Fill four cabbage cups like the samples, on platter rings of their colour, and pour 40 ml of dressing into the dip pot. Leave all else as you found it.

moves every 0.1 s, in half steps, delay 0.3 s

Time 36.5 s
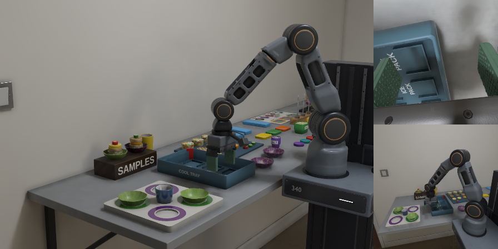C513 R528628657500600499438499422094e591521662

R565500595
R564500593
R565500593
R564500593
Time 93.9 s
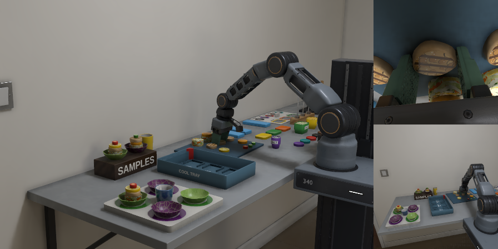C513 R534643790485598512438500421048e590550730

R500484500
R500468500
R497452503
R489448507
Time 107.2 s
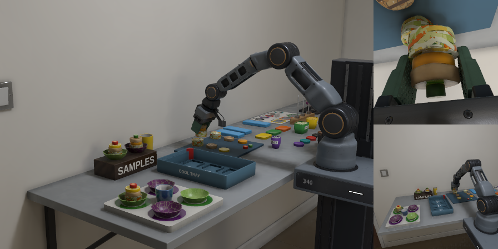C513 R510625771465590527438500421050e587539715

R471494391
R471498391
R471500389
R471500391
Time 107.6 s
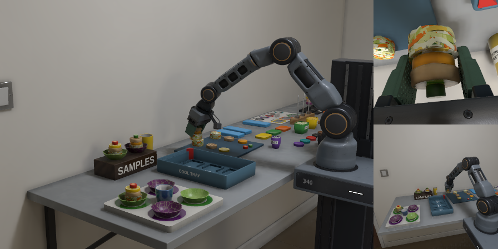C513 R504622748466590527438500421050e587534703

R471500389
R471500391
R471500391
R470500393
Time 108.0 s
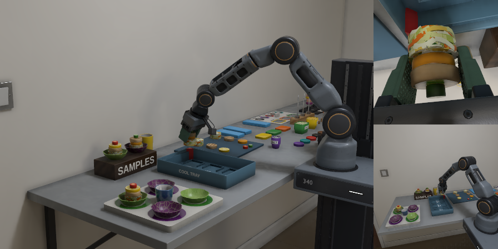C513 R497622724466590527438500422050e585533694

R471500391499498498500
R469498390
R470500388
R471500391
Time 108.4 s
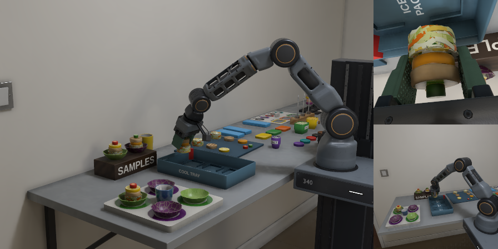C513 R491622701465590527438500422050e581535684

R472500393
R471500391
R470502388
R470504393
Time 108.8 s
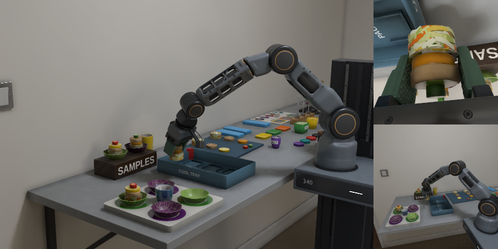C513 R485622678466590527438500421050e577540674

R475510404
R479518418
R484532443
R490544464
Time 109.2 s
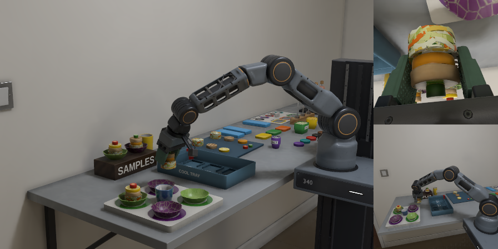C513 R478622654466590527438500421050e571549664

R495542484
R498534493
R500518500
hold
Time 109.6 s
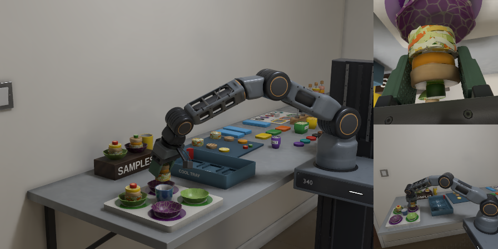C513 R475628641466590527438500421050e567559657

R500500500
R500500500
hold
R500506500
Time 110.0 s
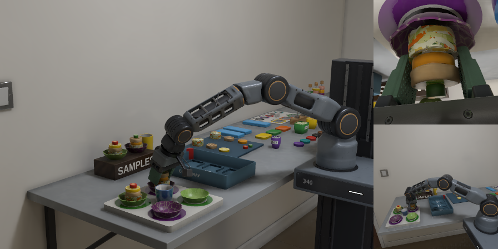C513 R474633640466590527438500421050e566561656

R500516500500500500504
R500514500
R500506500
hold
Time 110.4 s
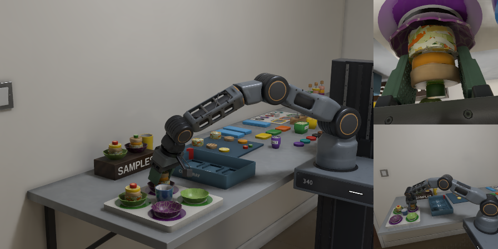C513 R474634640466590526438500421050e566562656

hold
hold
hold
hold
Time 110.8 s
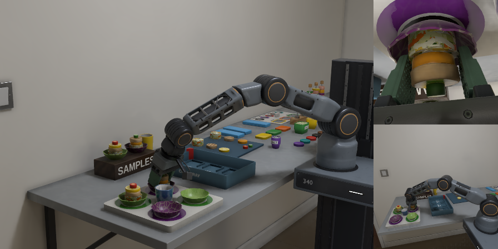C513 R474636640466590526438500421054e566563656

R500488500
R502474501
R503454505
R507442512
R514452536
R525470560501500498500
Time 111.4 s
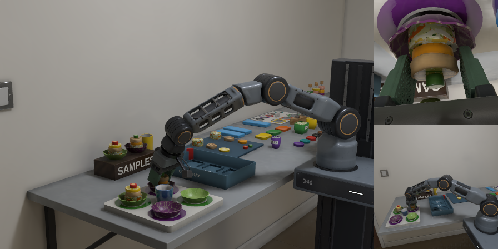C513 R474633640466590526438500421054e566561656

R535488584499500498500
R541496596497502497500
R546502602
R544502601499500498500
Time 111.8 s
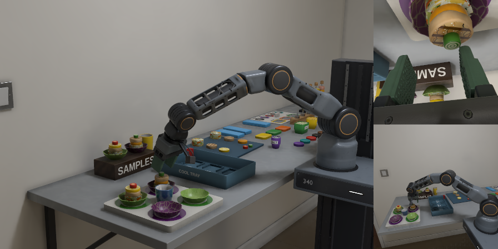C513 R478624647466590526438500421054e570552660

R544504601499500496500
R544504603499500496500
R544504603499500498500
R544504601497500497500
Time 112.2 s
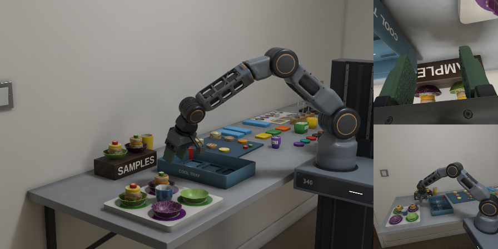C513 R487624668468591525438500421054e577540670

R543504599
R542504601499502498500
R542504601499502498500
R544504601499500498500
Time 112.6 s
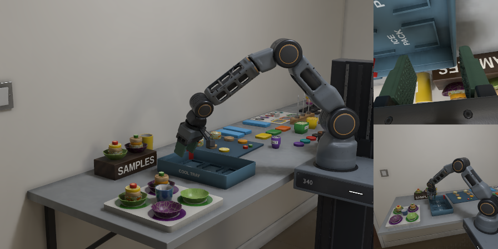C513 R496625690470592523439500421054e583534680

R544504603499500498500
R544504601499500496500
R544504601
R544506601499500498500
